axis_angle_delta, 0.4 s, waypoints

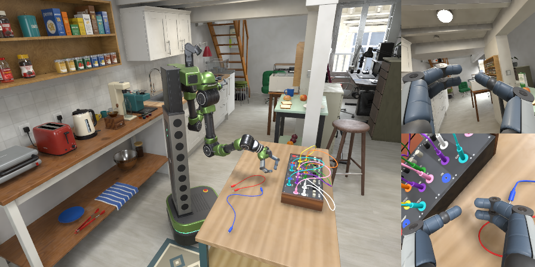R 327 -652 87, 21 -59 -78, -98 -9 -19, 21, tips 0 -19 130, 12 18 131, -12 19 131. L 497 474 450, 69 52 51, 69 -69 -22, 21, tips 0 20 130, 12 -18 131, -12 -18 131. Base. Camera -446 -1693 877, 28 88 -39, 95 -32 -5

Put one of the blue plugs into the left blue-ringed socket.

right position: -6.1 -2.3 -1.8; rotation: 0.92 0.05 -0.40 28.7; gripper: 2.1; thumb: 0.0 0.0 0.0; index: 0.0 0.0 0.0; middle: 0.0 0.0 0.0
left position: 0.0 0.0 0.0; gripper: 2.1; thumb: 0.0 0.0 0.0; index: 0.0 0.0 0.0; middle: 0.0 -0.1 0.0
base: 0.0 0.0 0.0
